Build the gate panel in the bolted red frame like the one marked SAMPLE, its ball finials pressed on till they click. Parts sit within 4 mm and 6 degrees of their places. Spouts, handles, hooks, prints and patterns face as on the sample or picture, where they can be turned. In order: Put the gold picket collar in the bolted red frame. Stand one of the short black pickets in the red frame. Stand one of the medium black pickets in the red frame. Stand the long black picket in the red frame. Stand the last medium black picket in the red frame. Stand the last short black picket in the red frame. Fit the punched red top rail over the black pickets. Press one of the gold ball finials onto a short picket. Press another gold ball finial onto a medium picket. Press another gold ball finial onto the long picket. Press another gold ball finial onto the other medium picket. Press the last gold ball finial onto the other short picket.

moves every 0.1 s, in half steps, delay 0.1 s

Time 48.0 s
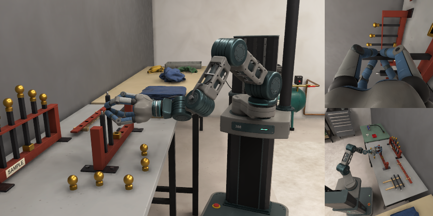C515 R451567511401501514490571430018t500482655i517500657m500519656r481500656e557520515

R499500501t501523487i461502470m503462472r536502474
R499508501t501523487i461502470m503462472r536502474
R500516500t501523486i461502469m503462472r536502474
R501522501t501523486i461502469m503463472r536502474
R501522501t501523486i461502469m504463472r536502474
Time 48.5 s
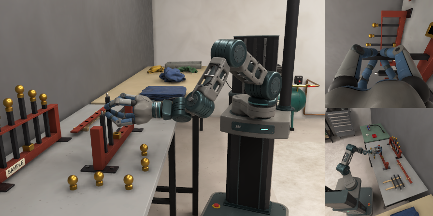C515 R451569511401501514490571430018t500482656i517500657m500519656r481500656e557522514

R500516500t501523486i461502469m504463472r536502474
R500510500t501523486i460502468m504463472r536502474
Rt501523487i461502470m504462472r536502474
Rt501523486i461502470m504463472r536502474
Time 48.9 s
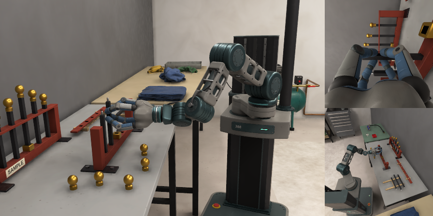C515 R451573511401501514490571430018t500482655i517500657m500519656r481500656e556524513

Rt501523486i461502469m504463472r536502474
Rt501523486i461502469m504463472r536502474
R500502500t501517491i469502479m503470481r528502482
Rt500506497i489501494m501489495r510501495
R500504500t500499500i501500500m500501500r499500500
Rt500497500i503500500m500503500r497500500
Rt500496500i504500500m500505500r496500500
Rt500485501i517500500m500514500r486500500
Rt500483501i519500500m500516500r483500501
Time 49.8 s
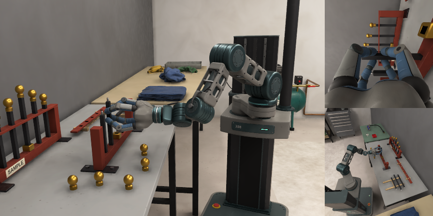C515 R451573511401500514490571430026t500478656i521500657m500523657r477500657e555525513

R503498500t500490501i512500500m500510500r490500501
R516498499i503500500m500503500r497500500
R533496497t500501500r501500500
R555494498499500499500
